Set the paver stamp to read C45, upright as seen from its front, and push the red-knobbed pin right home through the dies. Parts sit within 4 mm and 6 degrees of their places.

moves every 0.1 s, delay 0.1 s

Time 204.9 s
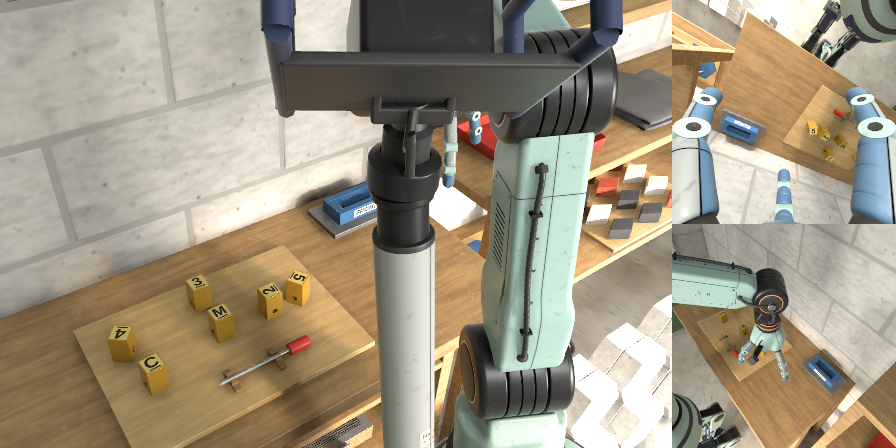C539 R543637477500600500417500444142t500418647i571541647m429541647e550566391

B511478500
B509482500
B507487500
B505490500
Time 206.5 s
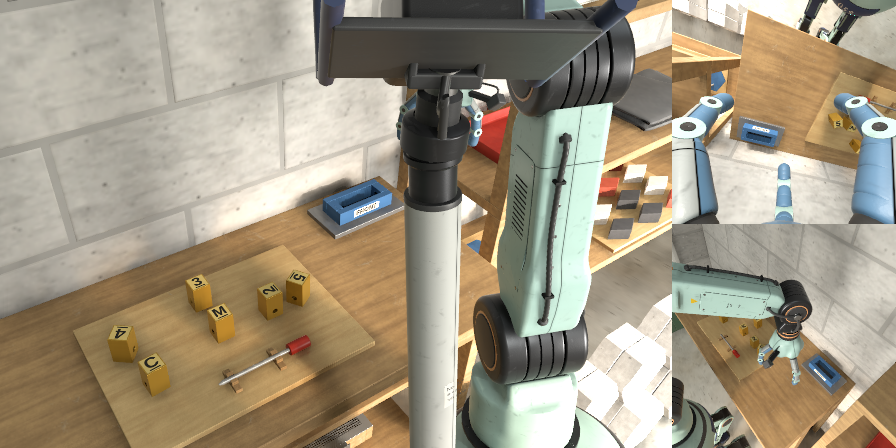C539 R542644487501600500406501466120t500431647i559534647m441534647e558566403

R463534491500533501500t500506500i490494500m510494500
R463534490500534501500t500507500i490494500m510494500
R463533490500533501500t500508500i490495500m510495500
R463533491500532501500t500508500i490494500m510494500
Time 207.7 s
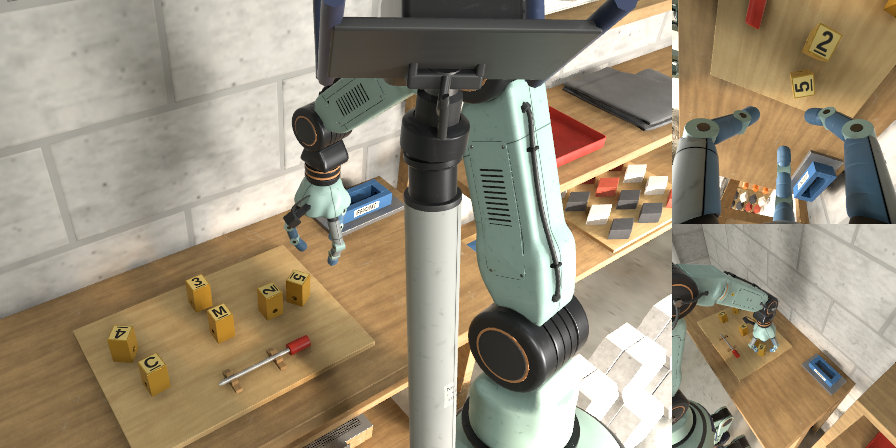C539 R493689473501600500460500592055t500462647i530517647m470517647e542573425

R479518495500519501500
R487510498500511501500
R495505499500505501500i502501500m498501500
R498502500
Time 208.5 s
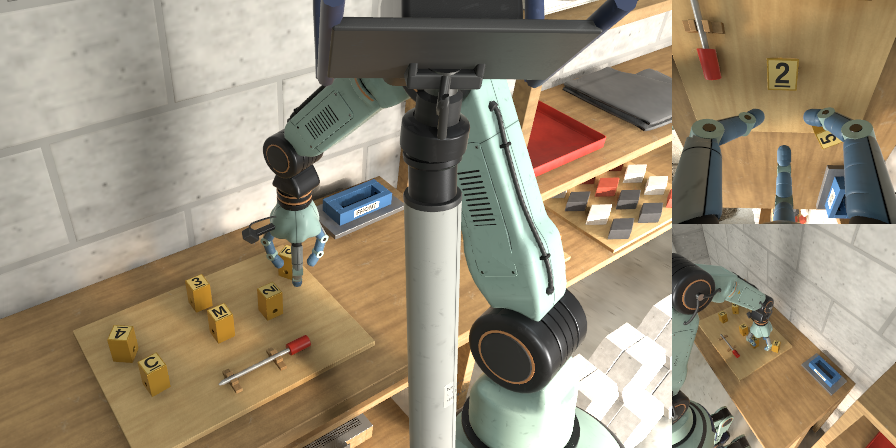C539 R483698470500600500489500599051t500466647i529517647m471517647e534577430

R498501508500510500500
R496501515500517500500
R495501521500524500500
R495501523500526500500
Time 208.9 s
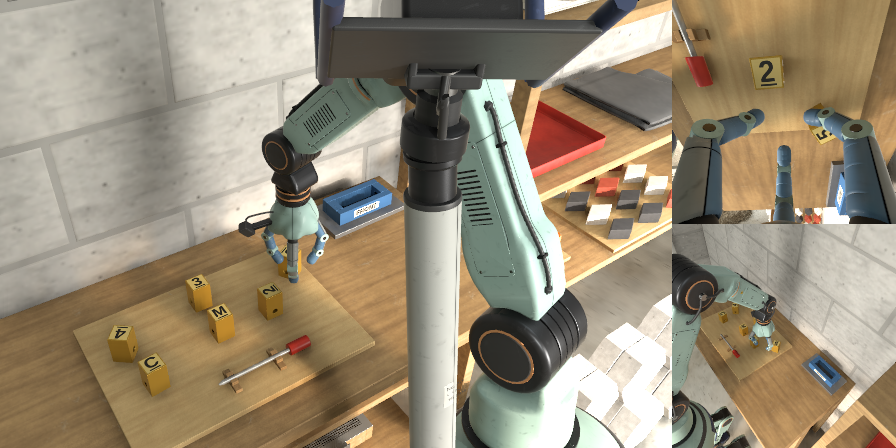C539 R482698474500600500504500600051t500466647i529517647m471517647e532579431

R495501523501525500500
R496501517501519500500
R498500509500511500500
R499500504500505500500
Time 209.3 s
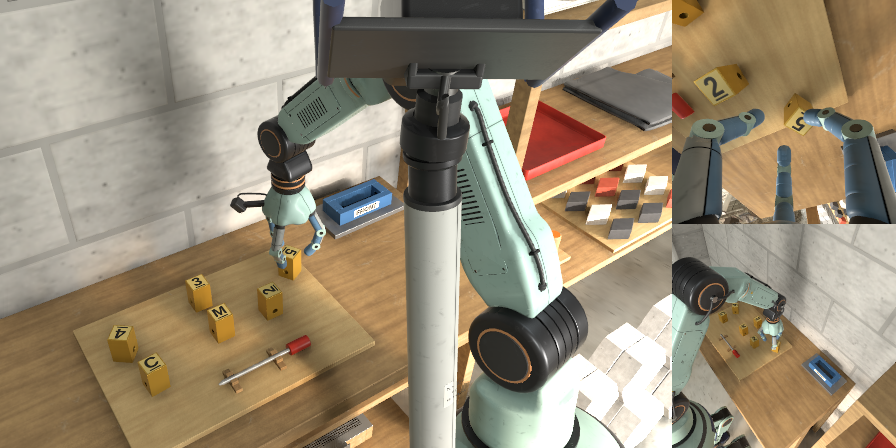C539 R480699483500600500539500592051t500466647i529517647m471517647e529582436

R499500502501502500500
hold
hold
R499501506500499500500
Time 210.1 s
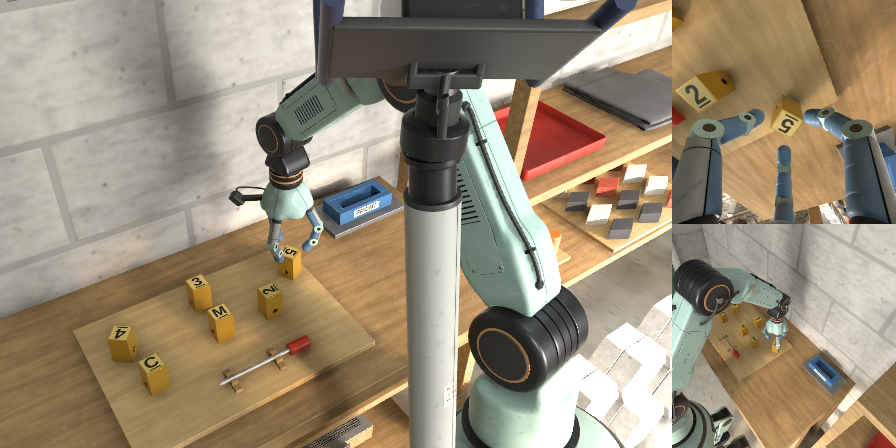C539 R479699487500600500542500591051t500466647i529517647m471517647e528584439

hold
R500506501
R500512502t500501500
R500514501t500505499i495497499m505497499
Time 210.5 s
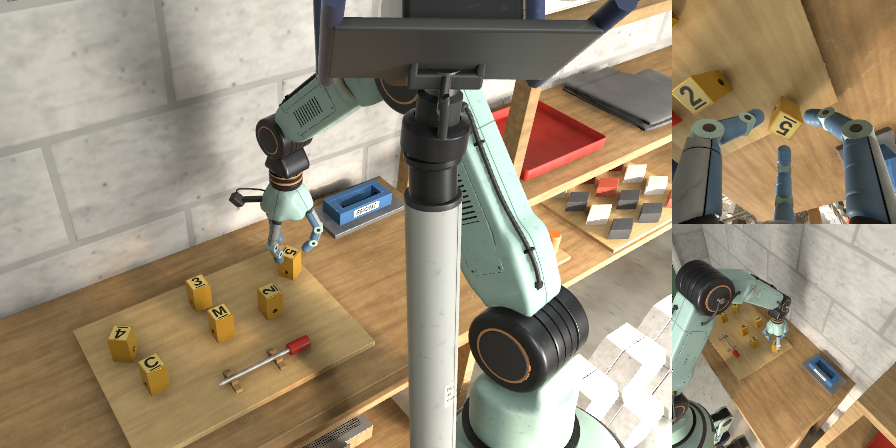C539 R479701488500600500542500591051t500466647i529517647m471517647e527585439

R500513500t500505500i496497500m504497500
R500508500t500512500i490494500m510494500
R500503500t500503499i496498499m504498499
R500502500t500509496i488493494m513493494
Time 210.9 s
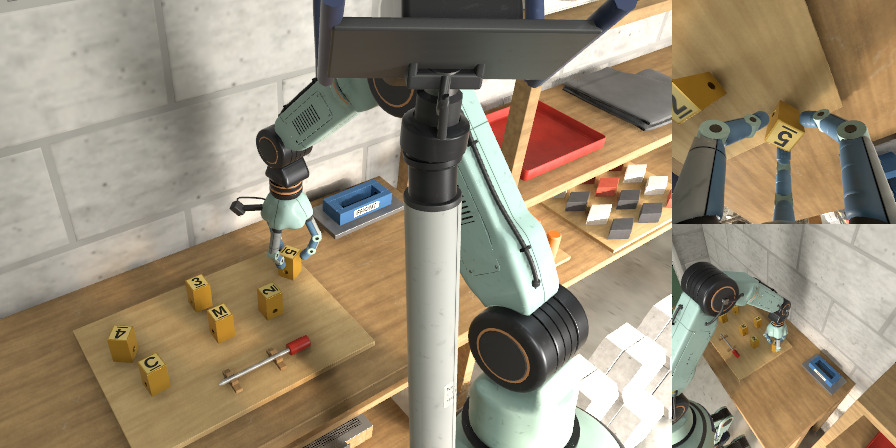C539 R479706488500600500542500591038t500475647i523513647m475514647e526587441

Rt500513493i481489489m522488488
Rt500516492i477487487m525486486
hold
Ri478490488m524489487
Ri478491488
hold
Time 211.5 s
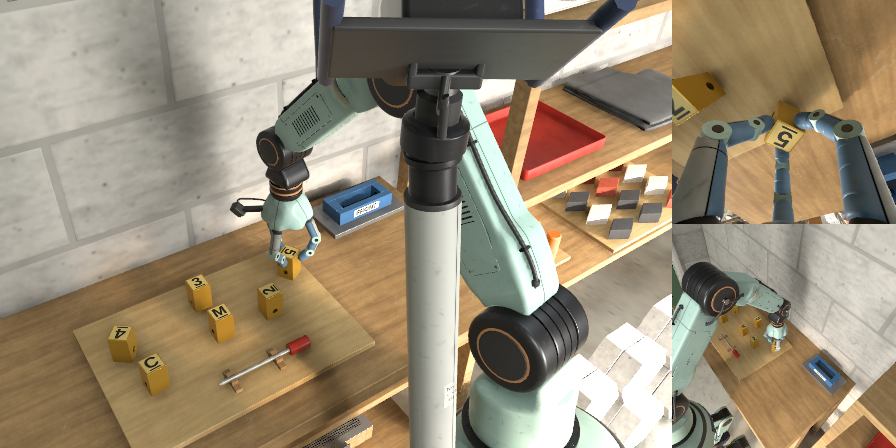C539 R479706488500600500542500591030t500479644i521509644m477511645e526587441

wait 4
R502493502500496500500i477492488m525490487
R504487506500492501500
R510482514501483501500
R517479522502472501500
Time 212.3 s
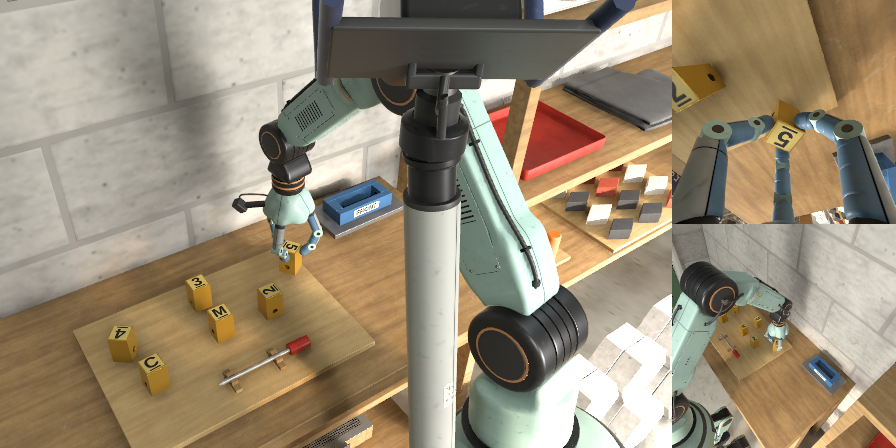C539 R480703490500600500533500594030t500479644i521510644m477511645e527586441

R523483529502461501500
R527489535503454500500
R530493538503450499500
R529495538504450499500i477493488m525491487
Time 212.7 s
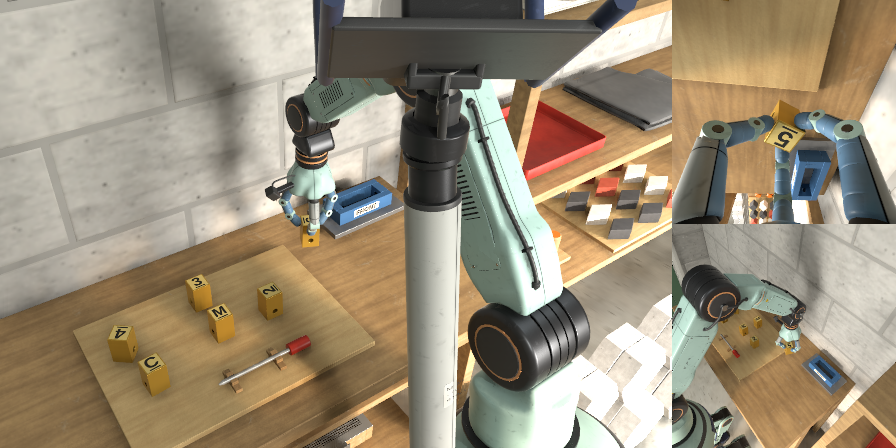C539 R490697504498600503473496596030t500479644i521510644m477511645e532585443

R530496538504449499500
R529496537504450499500
R530495538505450499500
R530495538506450498500
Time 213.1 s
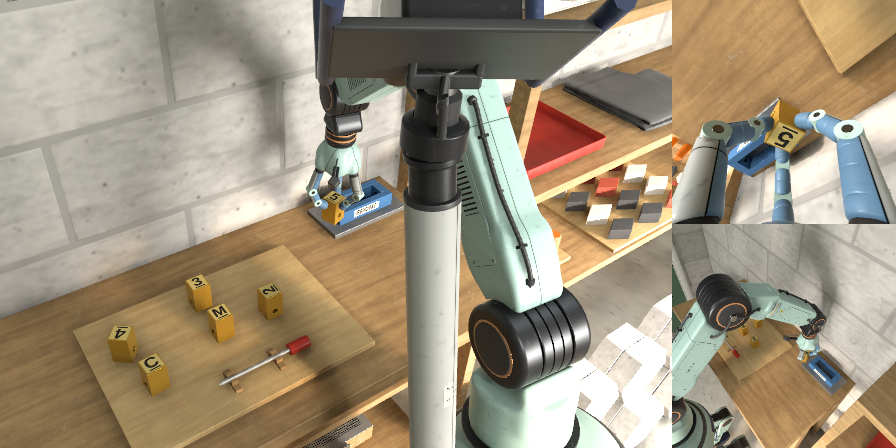C539 R502696522495600506414492550030t500479643i521510644m477511645e537588450

R529495538506450497500
R528496536506451497500
R527496534506454497500
R524496530506461497500t500512495i476493488m526491487
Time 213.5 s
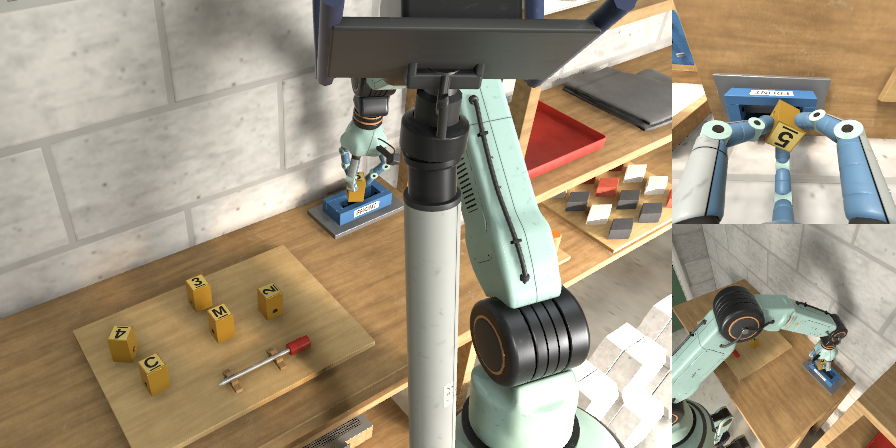C539 R515694539492599509403494477030t500479643i521510644m477511645e541592458

R516497521504472498500
R509497512503483498500
R505498505502491499500
R502498502
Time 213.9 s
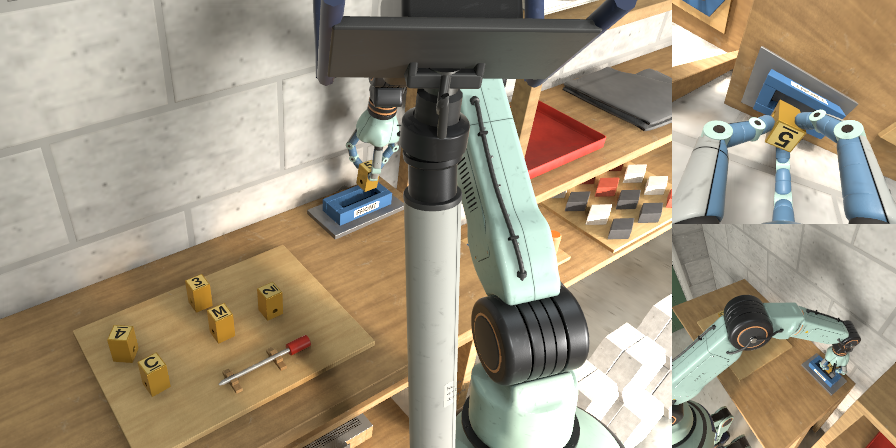C539 R521694547491599511418499443030t500480644i521510644m477511645e544596463

R500499500
R500501500
Rt500511494i475493487m526491486
hold
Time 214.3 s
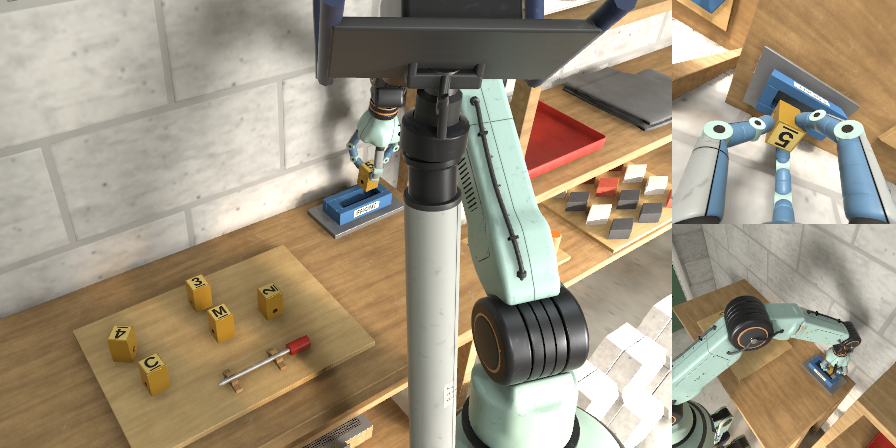C539 R521694548491599511418499442030t500480644i521511644m477511645e545597463

hold
R502503500t500510495m527491486
R503508501500501501500
R503507501
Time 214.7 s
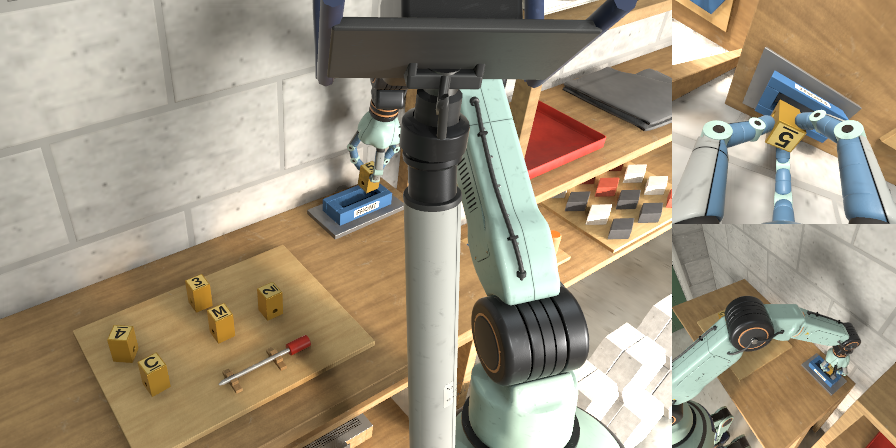C539 R521696548491599511418499442030t500480643i521511644m477512645e545597463

R502504500
R501502499
R500502499i474493487
R501501498
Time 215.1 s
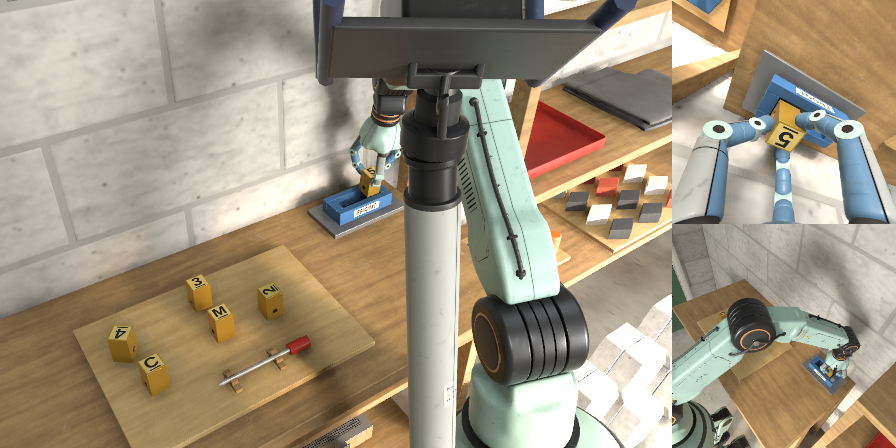C539 R522698548490599511418498443030t500480643i521511644m477512645e545598465

R502500497m527491485
R502500497
R501500498i474493486
R499502501498500499500t500509496m528491485
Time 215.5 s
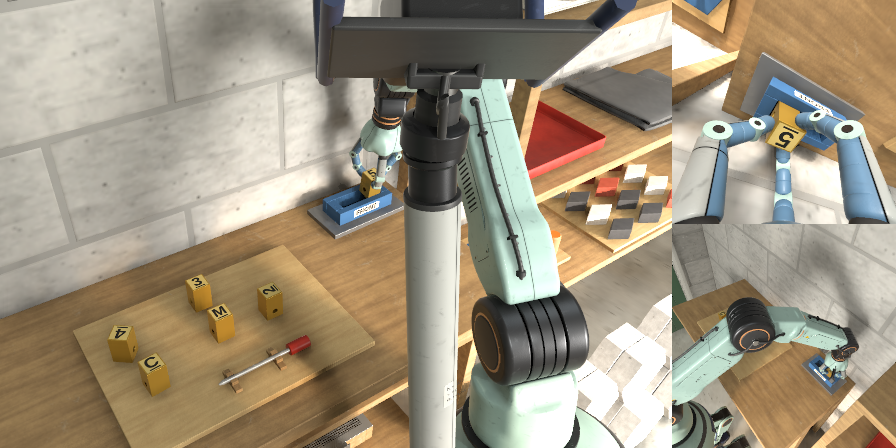C539 R523699547490599511418498443030t500480643i521511645m477512645e545598464

R498504502496500497500
R499503502
hold
R500498499499500500500
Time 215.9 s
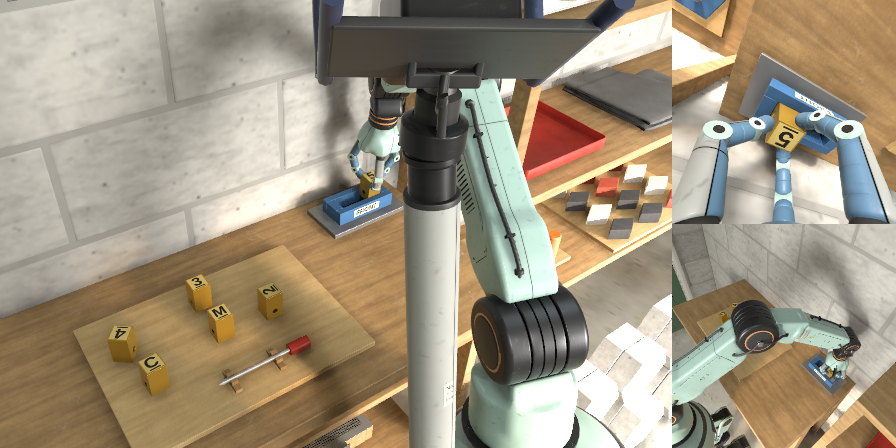C539 R522701548493599508418499443030t500480644i521511645m477512645e544601466

hold
Ri473493486
R500499500
R500503503497500498500t500509496
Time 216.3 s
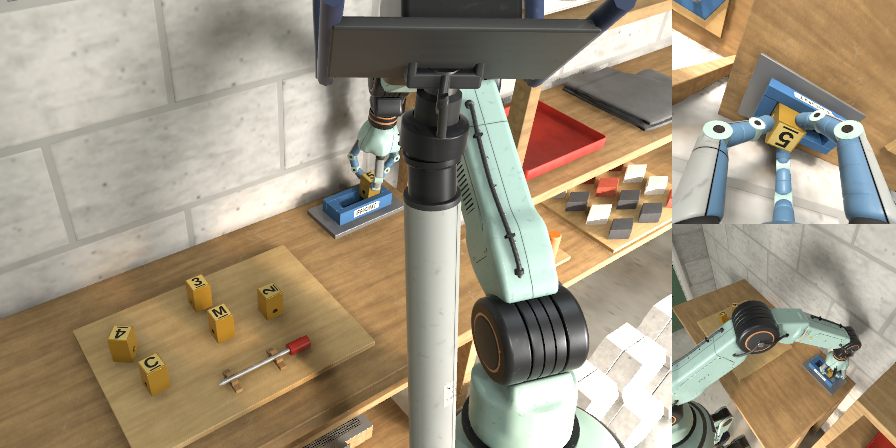C539 R522701548493599507418498443030t500480644i521511645m477512645e544601467

R500507505494500496500
R500510504495500497500
R500509502497500498500
R500506501
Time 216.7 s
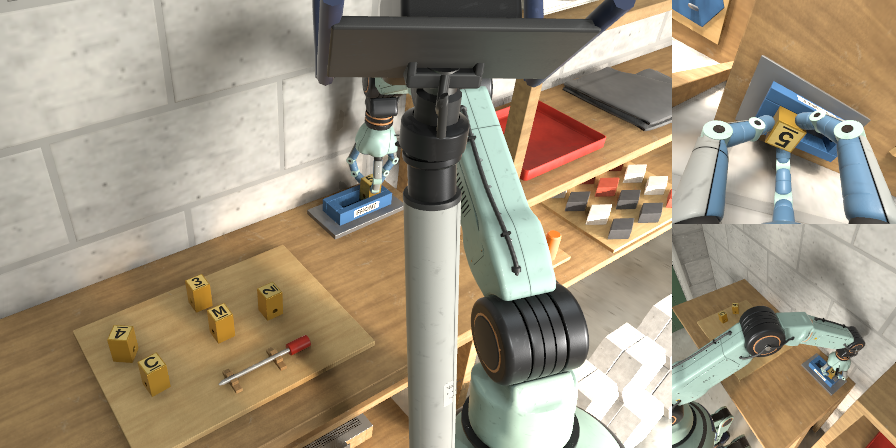C539 R522705549497600501418498443030t500480644i521511645m477512645e543607471

R500504500t500506497i479495490m521491490
R501503500t500502499i492498497m508498497
R501503500t500499500i501500500m499500500
Rt500497500i503502500m498502500
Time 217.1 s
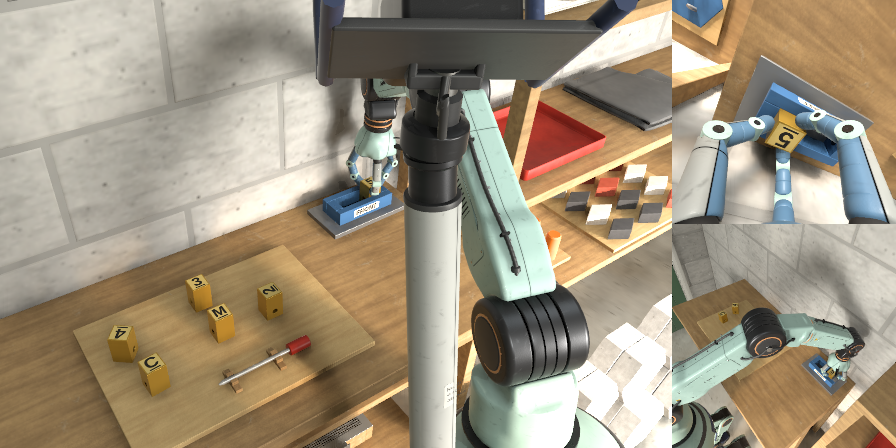C539 R522706549498600500418498443031t500479644i521511645m476512645e542609472

Rt500496500m498502500
hold
Ri501501500m499501500
hold
hold
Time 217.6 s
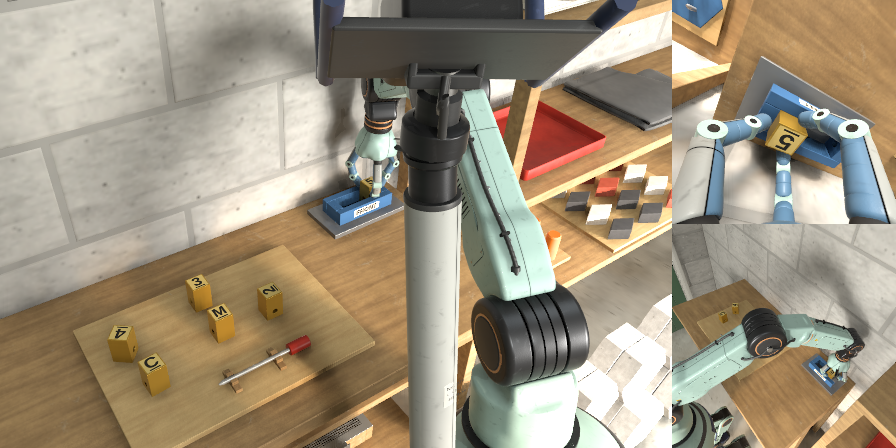C539 R522707549498600500418498443039t500475644i525513645m474514645e542609472

hold
Rt500496501i501501501
R500501500t500495503i502502502m499501501
Rt500495503
Rt500496502i502502501m499502501
hold
R499497499t500494501i504503501m498502501
R499491498t500493501i505503501
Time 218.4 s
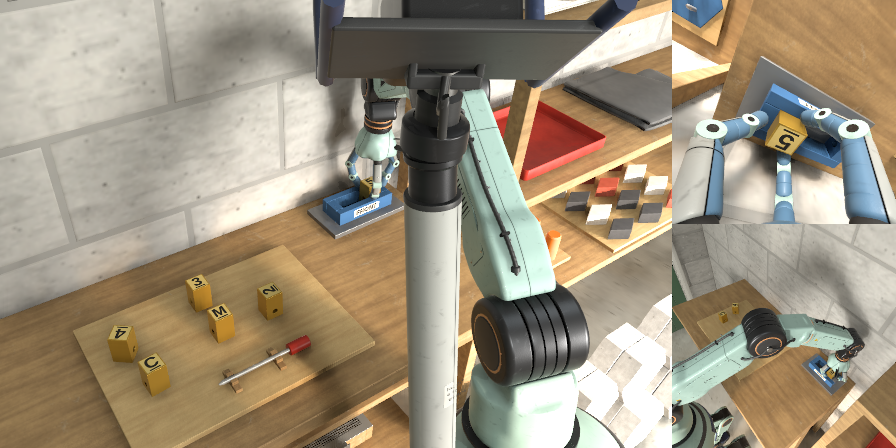C539 R522707549498600500418498443044t500471646i526515646m473516646e542609472

R495483495500498500500t500496500i503502500m498501500
R488475489500496500500t500499500i501501500
R479475480500493500500t500501500i499500500
R471480471500489500500
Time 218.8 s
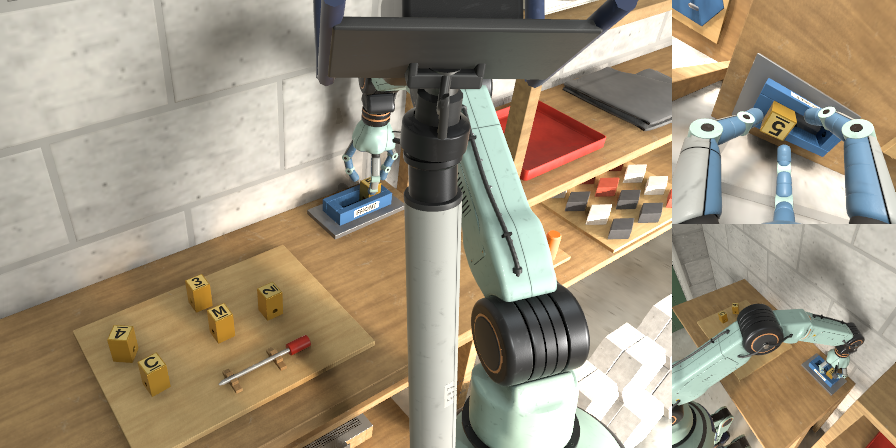C539 R520700547498600500419498441053t500465647i530517647m471517647e542604469

R466488467500487500500t500501500
R463495465500486500500
R462500463500486499500
R463502463500486500500
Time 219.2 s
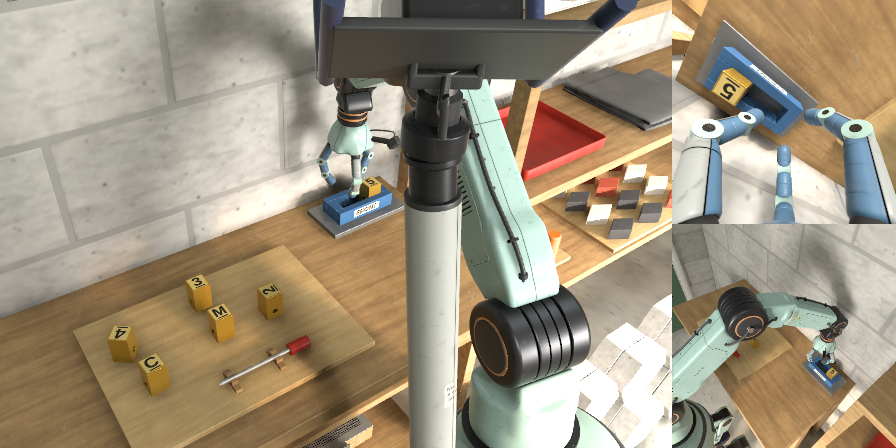C539 R508694534498600501430499429052t500466647i529517647m471517647e537595458

R462502463499486500500
R462501463499486500500
R462502463500486500500
R462502462500486500500
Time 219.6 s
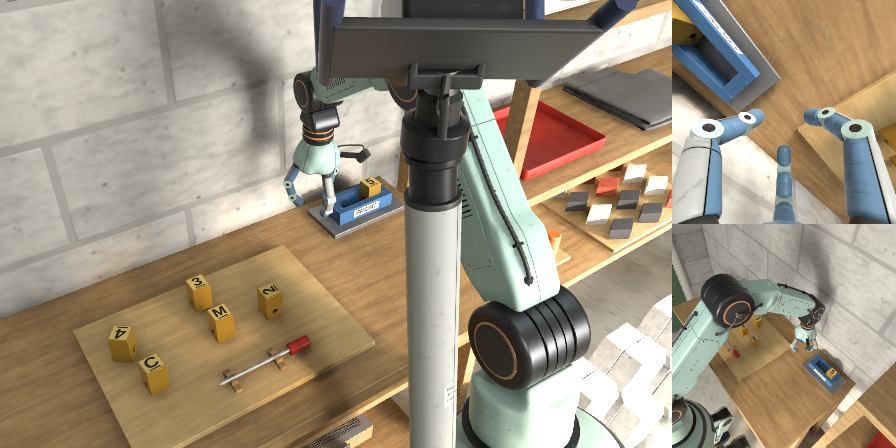C539 R490695515499600500449500414052t500466647i529517647m471517647e531590450

R462501463500486500500
R463502463499486500500
R463502463499486500500
R462502463500486500500
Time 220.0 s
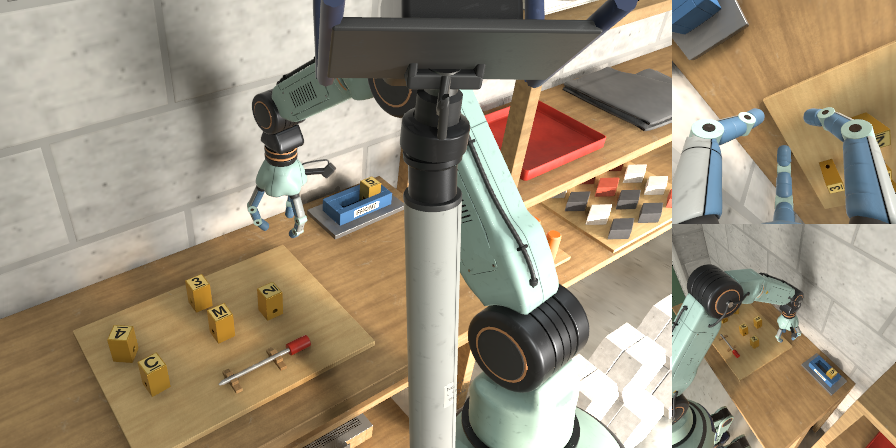C539 R474696498499600501469500405052t500466647i529517647m471517647e525588443

R462502463500486500500
R462502463499486501500
R462502463499486501500
R463502463500486500500
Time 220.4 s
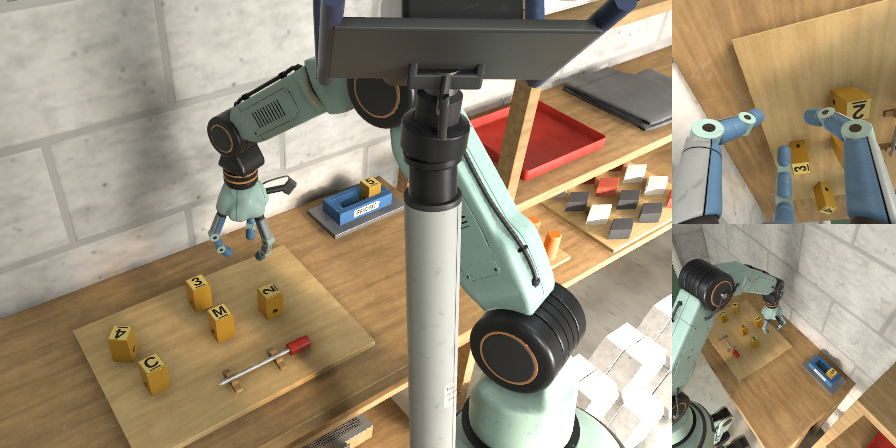C539 R457696481499600500490500400052t500466647i529517647m471517647e518589437

R463501463500486500500
R462501463499486500500
R462502463499486500500
R462503463500487501500
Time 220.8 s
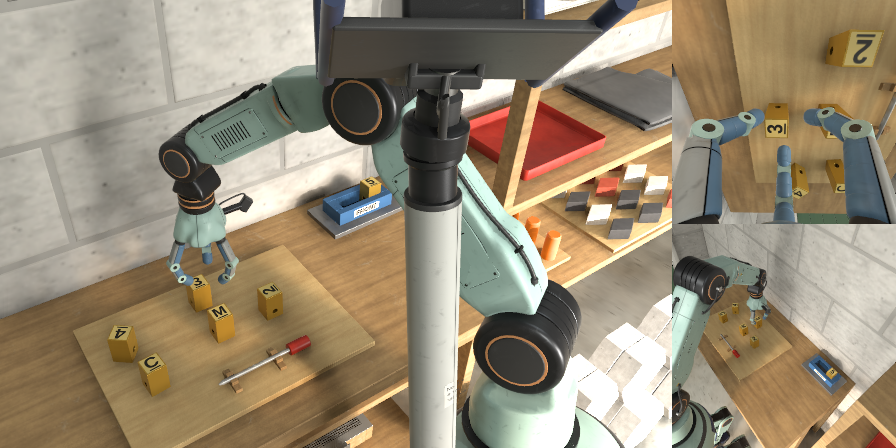C539 R441697463500600500512500401052t500466647i529517647m471517647e510592432

R462502463500486501500
R463502463499486500500
R464502466499487500500
R467502468500488500500
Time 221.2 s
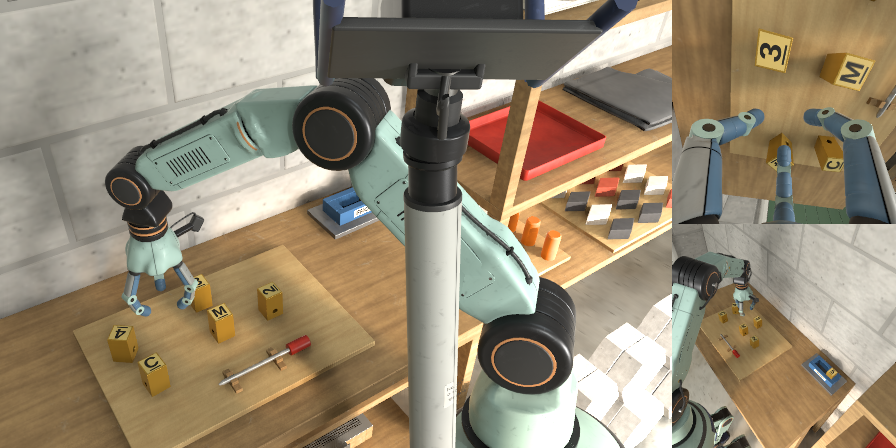C539 R425698446500600500533500405052t500466647i529517647m471517647e501598425

R475502475500491501500
R483501484500494501500
R491500492500497500500
R496500496
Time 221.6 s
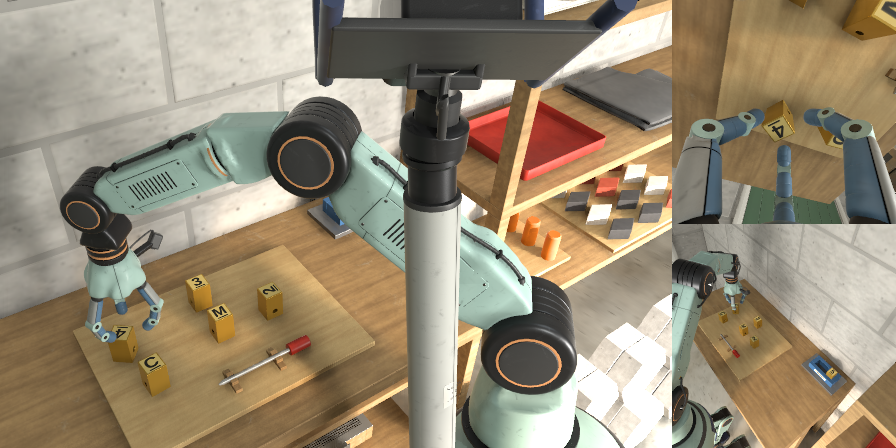C539 R414699435500600500546500411052t500466647i529517647m471517647e493604420

R499500499499499501500
hold
R500500501500500500500
hold
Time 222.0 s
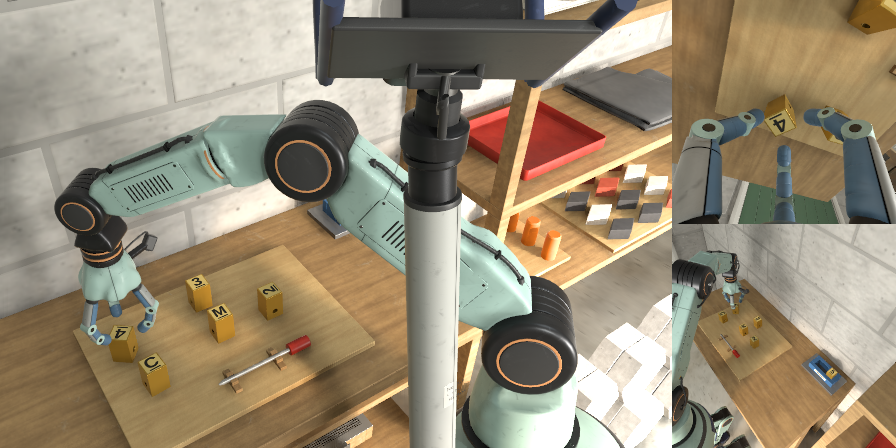C539 R413698434500600500547500412052t500466647i529517647m471517647e493604420

hold
R499507500500502500500
R499513501500503500500t500501500i499499500
R499515501500502500500t500505498i494496498m505497498
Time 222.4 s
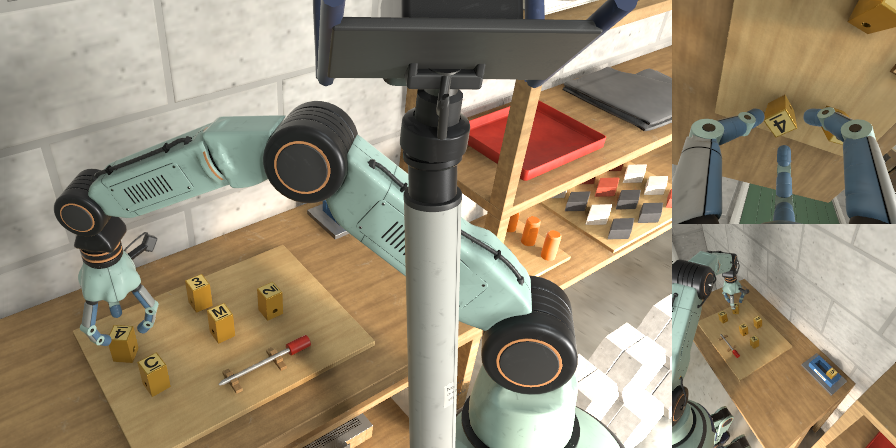C539 R413699434500600500547500412052t500466647i529517647m471517647e492605420

R500513500t500505500i496497500m504498500
R500509500t500512500i490494500m510494500
Rt500507501i495497501m506496501
R500501500t500506498i490495497m509495497
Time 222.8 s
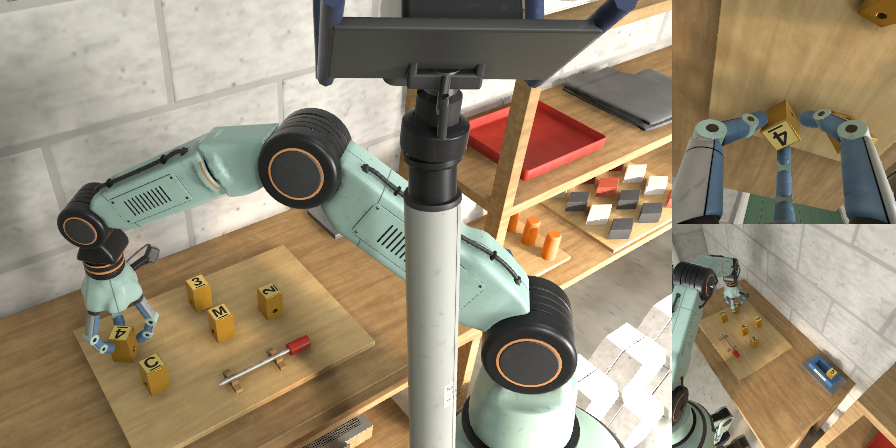C539 R413705434500600500545500410041t500472646i524514647m475515646e491607420

R501502500t500513493i483490490m518489490
Rt500518490i478487486m524485485
Ri482490489
R500500500t500512495i489494495m515488492
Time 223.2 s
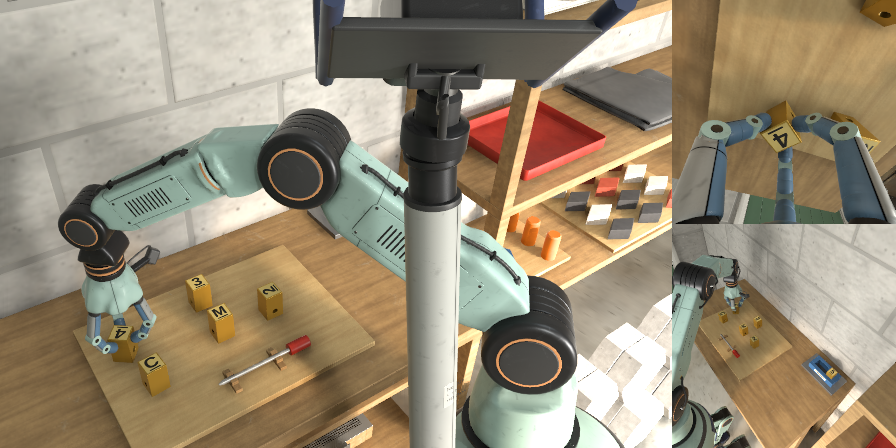C539 R413706434500600500545500410029t500475645i516509644m479514645e491608420

Ri490494495m514487492
R500498500
R500492500m514486492
R501484502500501500500t500514494i488494493m515485491
R505473506500504501500t500516493i485492492m518484489
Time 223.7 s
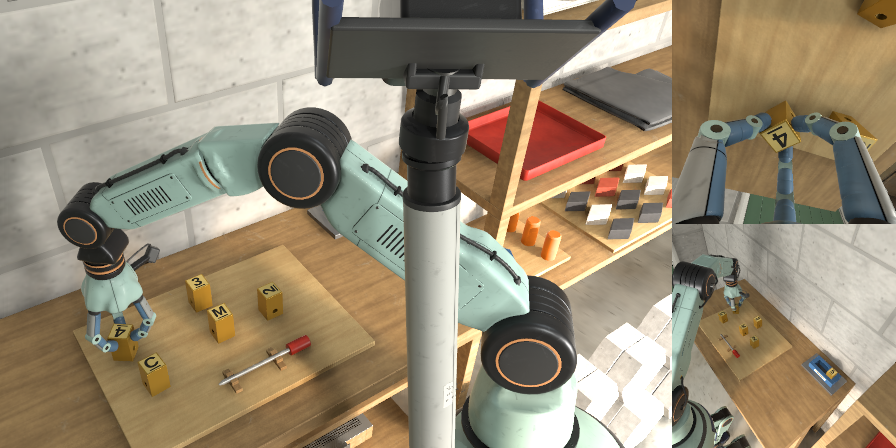C539 R413704434500600500544500410029t500475646i516509644m479514645e491607420

R511464511500508501500t500519491i483491490m520483487
R520464519501514500500t500520491i482490489m522482486
R528472527501518500500
R534485534501522501500i483491490m522481486
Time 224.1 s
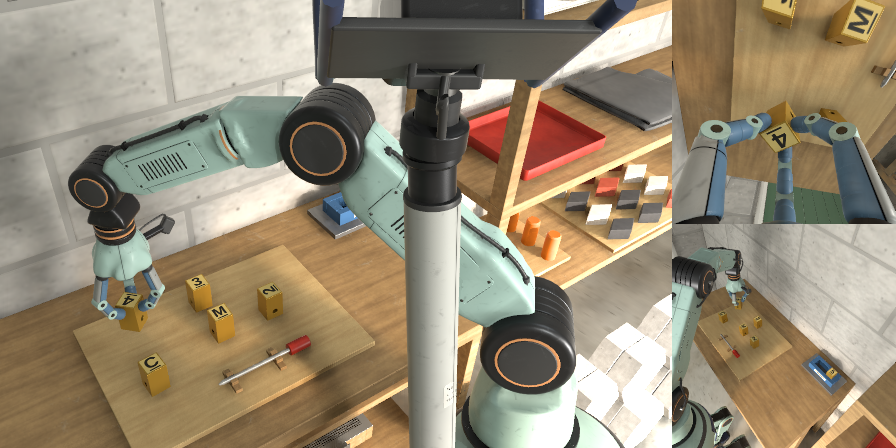C539 R419691441499600501529501404028t500475645i515508643m479514645e498599422

R537494537501525501500
R539499538501526501500
R538500538501526501500
R539501539501527501500
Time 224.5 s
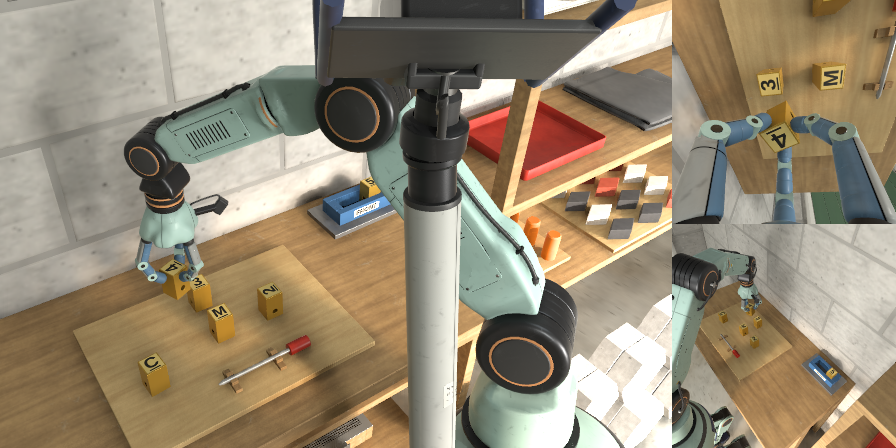C539 R435689458498600502492502400028t500475646i515508643m479513645e509591427

R539501539501527501500
R539501538501526501500i484491490m522480485
R538501537501525502500
R538501538501526502500
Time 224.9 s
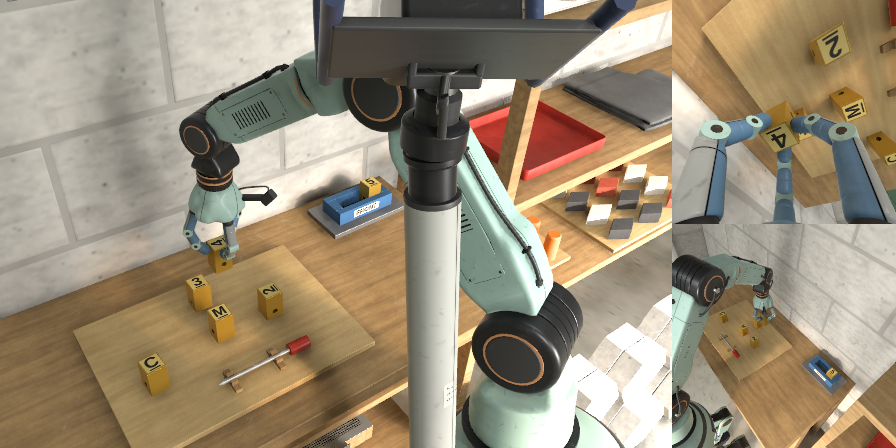C539 R451690476497600504453502412028t500475646i514508643m478513645e518587433

R538501538501526502500
R539501539501526502500t500520490i485492491m521480485
R539501538500526502500
R538501538500526502500
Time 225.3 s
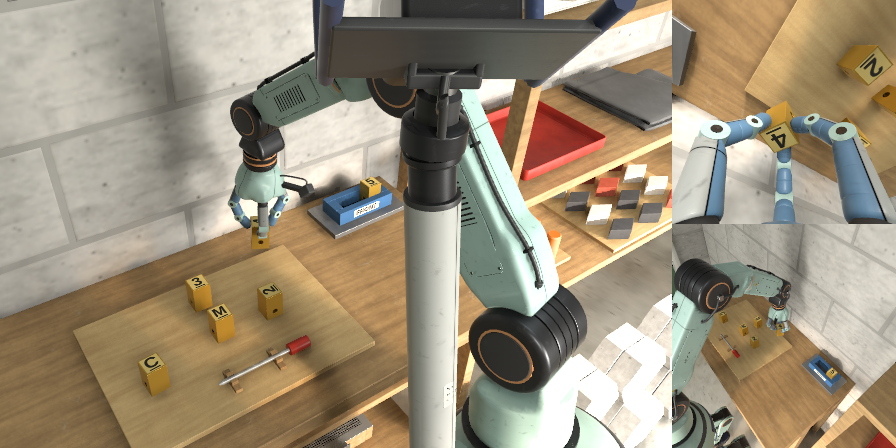C539 R468691494495600506422500437028t500475645i514508643m478513645e525585438

R539501538501526502500
R538501537501526502500
R539501538500526502500
R538502538500526503500i486491492m522479485
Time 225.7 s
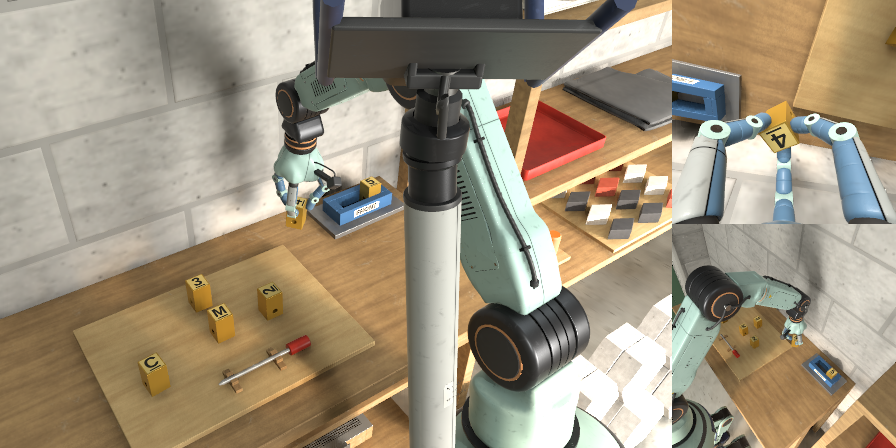C539 R484693511494600508404496473028t500475645i514508643m478513645e531586444

R538501539501526503500
R538501538500525503500
R538501538500525503500
R535502535500524503500
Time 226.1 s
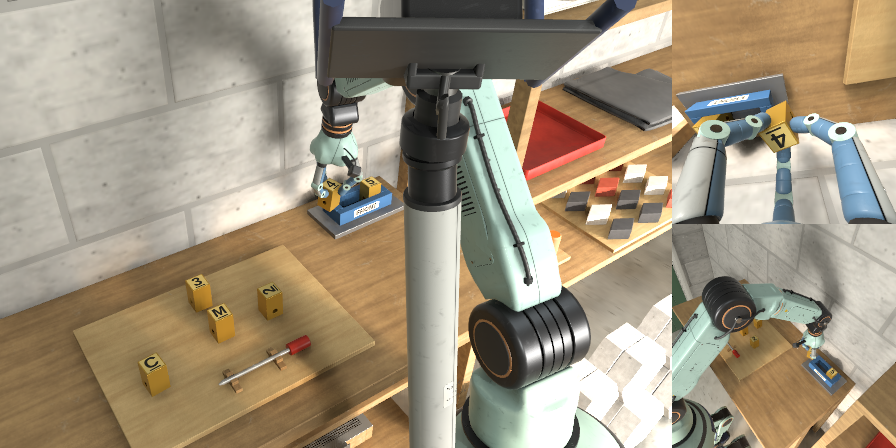C539 R500694529492599509401491512028t500475645i514508643m478512645e536590452

R531501530501521502500t500521490i487492493
R522499521501515502500
R513499512500509501500
R506499506500504500500
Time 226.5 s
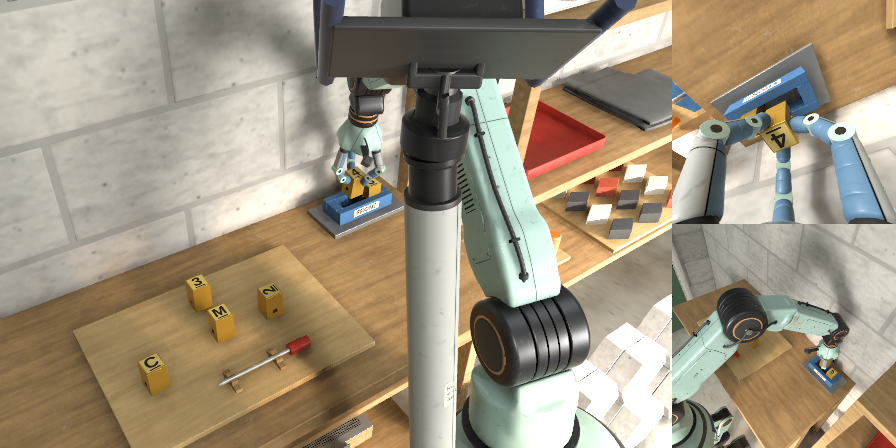C539 R511695541492599511409488539028t500475645i514508644m478512645e540594459

R503499502501501500500
R501500500
R500500499
hold
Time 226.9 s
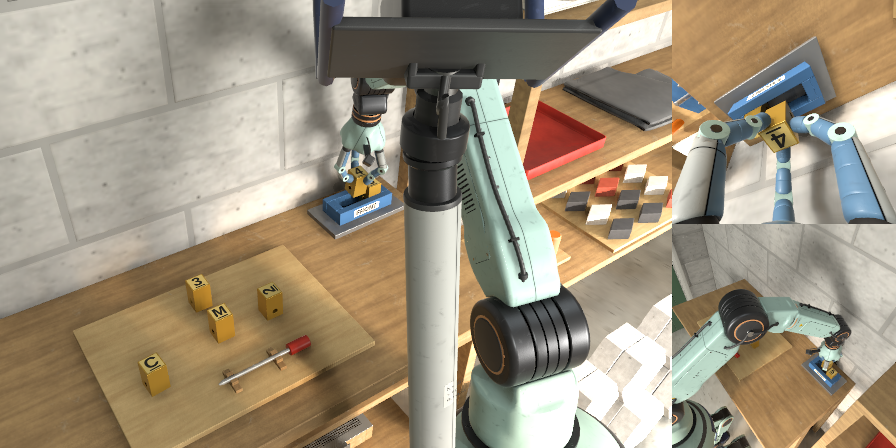C539 R513695542492599512410488541028t500475645i514508644m478512645e541595460

R500499500t500522489i488493493m522479484
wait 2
R501502499500499499500
R502505499501498498500
R501505499t499521490i489493494
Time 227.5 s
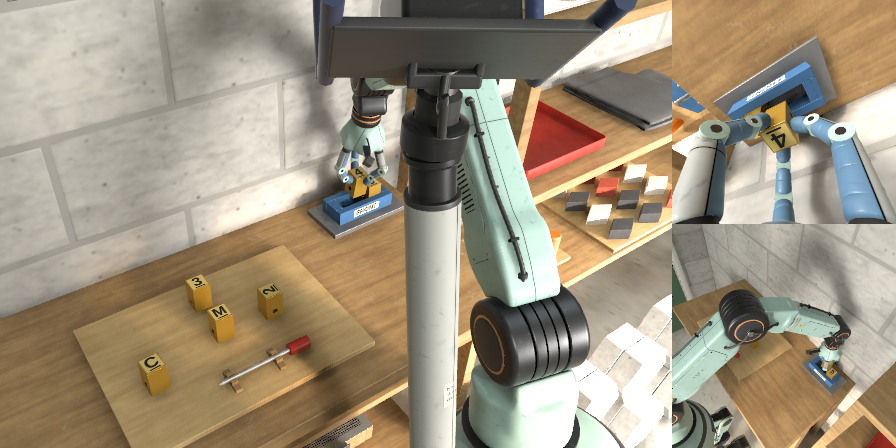C539 R513696542492599512409488540028t500475645i514508644m478512645e541595460

R501502499
R501501498
R502500497
R502499497
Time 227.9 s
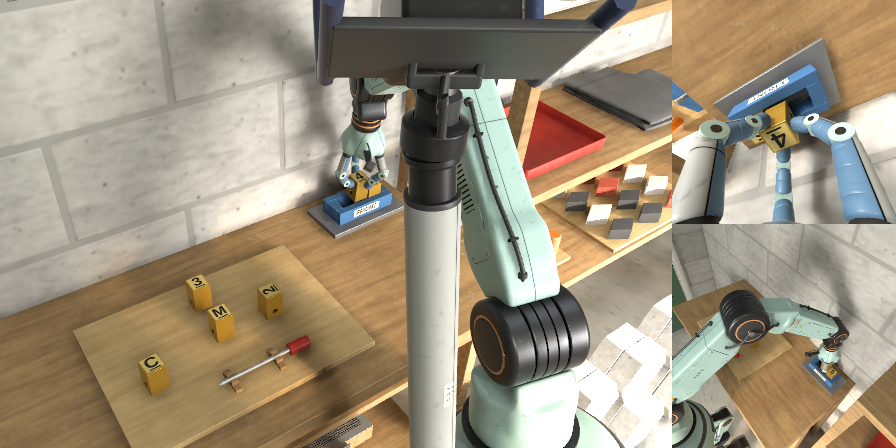C539 R513698542493599512409489539028t500475645i514508644m478512645e541596461

R501499498499500500500
R499502501497500498500
R498505503496500497500t499522489i490493494m522478483
R499503502497500498500
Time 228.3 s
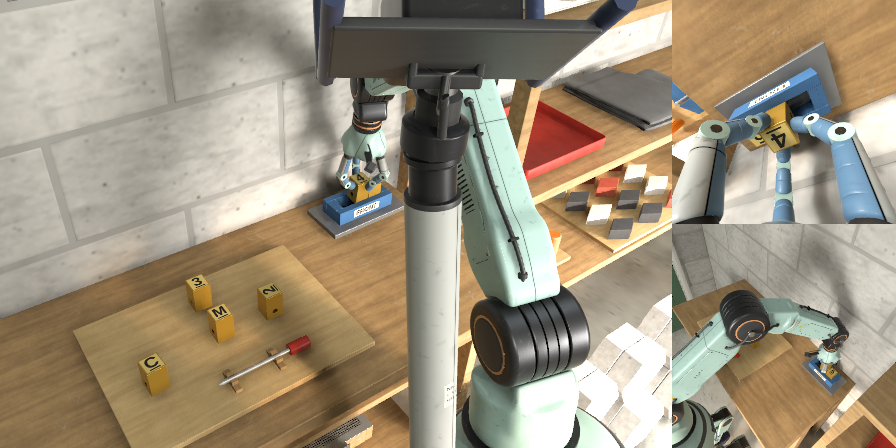C539 R514699541493599511409489539028t500475645i514508644m478512645e540597461

Rt499521490
hold
hold
R499503503497500498500
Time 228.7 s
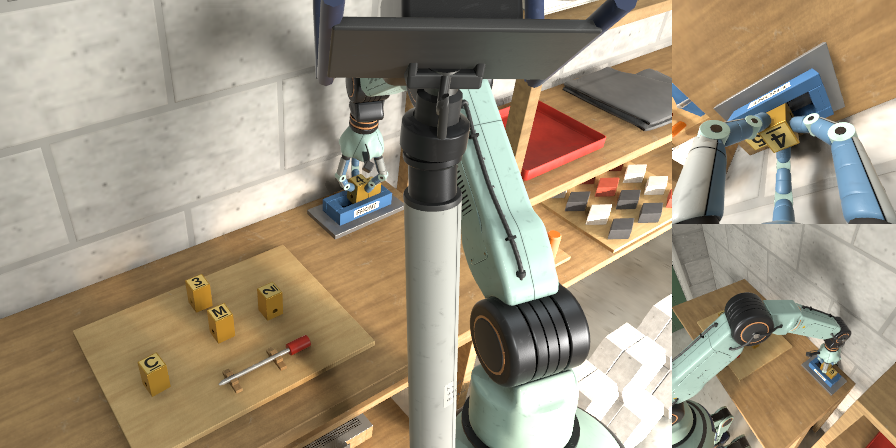C539 R513700542496600508408493539028t500475645i515508644m478512645e540599463

R499508505494500496500
R500510504495500496500
R500509502497500498500t499520490i491493495
R500506501
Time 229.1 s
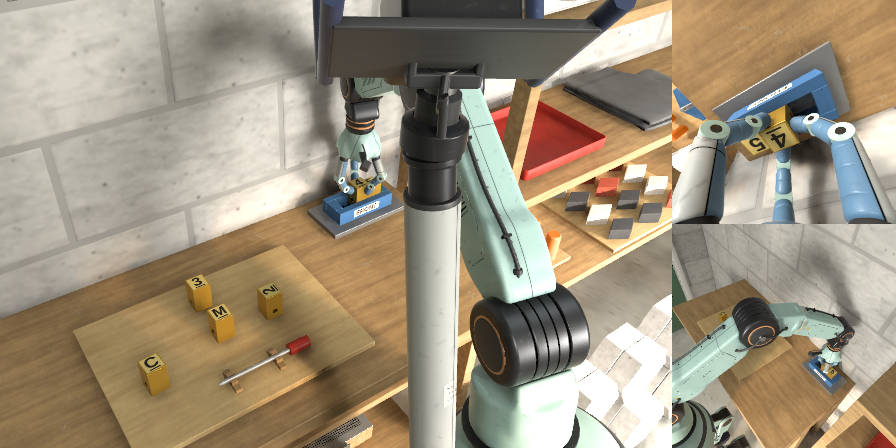C539 R513704543501600502408500540028t500475645i515508644m478512645e538604467

R500505500t499516493i493495496m519486489
R500502500t500506498i498498499m506494497
R500501500t500499500i501501500m499500500
Rt500497500i502502500m497501500
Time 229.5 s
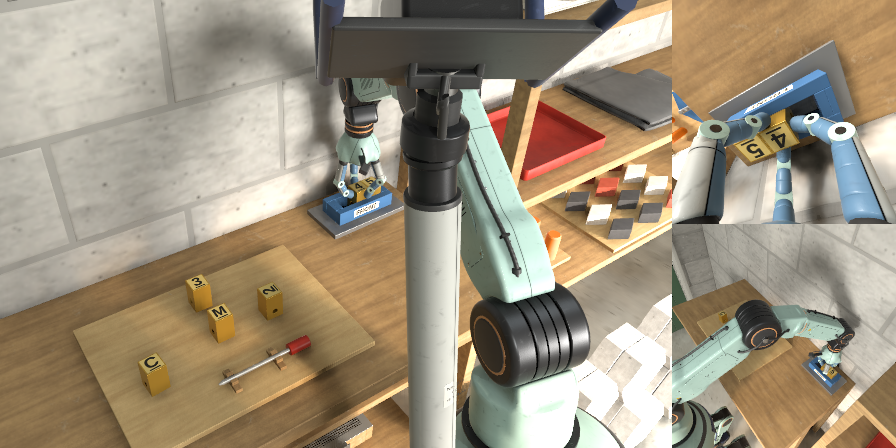C539 R513706543501600501408501540030t500474646i515508644m478513645e538606468

Rt500496500i504502500m496502500
Rm497501500
hold
R500499499t500497500i508505501m498501500
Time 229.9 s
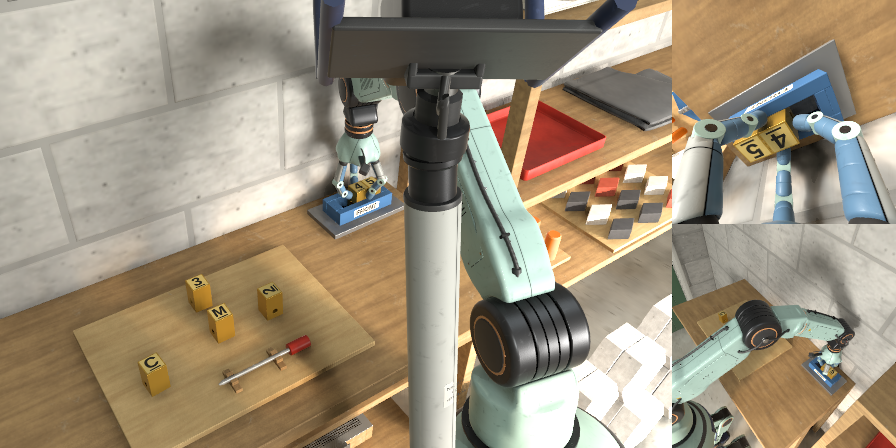C539 R513706543501600501408501540038t500470646i519510644m474514646e537606469

R499493498i509506502m497502501
R497486497t500498501
R492478490t500499501i505503502
R486474481t500499501i503502501
